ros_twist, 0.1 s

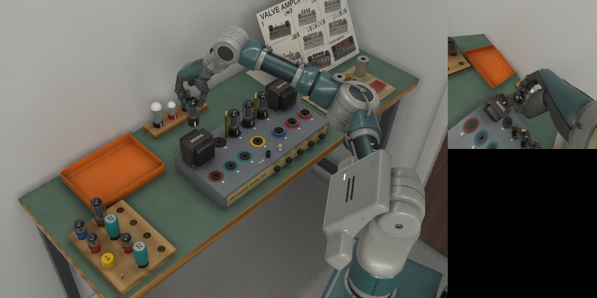R 653 -421 273, 0 1 -100, 100 7 1, 27, tips 15 24 124, 24 66 125, 5 65 125, -10 42 56, -22 42 51. Base. Camera 33 492 1175, 35 -62 -70, -87 -50 0

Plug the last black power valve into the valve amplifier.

twist: {linear: {x: -0.052, y: -0.145, z: -0.057}, angular: {x: -0.05, y: -0.05, z: 0.71}}
gripper: {position: 0.012}
thumb: {thumb_x: 0.000, thumb_y: 0.000, thumb_z: 0.000}
index: {index_x: 0.000, index_y: 0.000, index_z: 0.000}
middle: {middle_x: 0.000, middle_y: 0.000, middle_z: 0.000}
ring: {ring_x: 0.000, ring_y: 0.000, ring_z: 0.000}
little: {little_x: 0.000, little_y: 0.000, little_z: 0.000}
cmd_vel: {linear: {x: 0.000, y: 0.000}, angular: {z: 0.00}}
